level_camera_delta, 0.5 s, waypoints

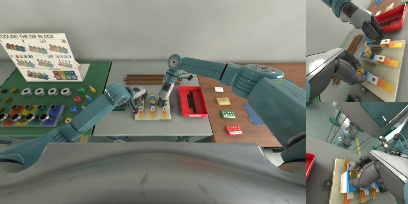R 66 521 282, 0 100 0, -54 0 -84, 32, tips 11 21 124, 24 67 125, 7 68 124. L -68 522 288, 0 100 1, -54 0 -84, 32, tips 19 -21 125, 24 -68 125, 6 -69 125. Base. Head 0 62. Camera 610, 0 88 47, 100 0 0

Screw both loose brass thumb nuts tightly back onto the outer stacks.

R502501503500500500499t504502500i500502500m500501501 L497500496500500500499t496498499i500498500m500499500 B500500500
